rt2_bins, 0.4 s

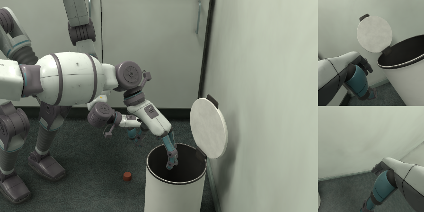R 787 3 653, 0 0 -100, 100 0 0, 119, tips 21 -14 152, 30 130 154, 6 130 155. L 481 321 340, 26 39 -89, -50 -73 -46, 58, tips 21 -19 153, 30 -97 155, 6 -97 155. Camera 1436 -771 1502, -53 64 -56, 74 67 5

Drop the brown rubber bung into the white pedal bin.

0 128 128 128 128 128 128 0 128 128 128 128 128 128 128 128 128 88 133 63 103 147 136 130 128 128 128 128 128 128 128 128 128
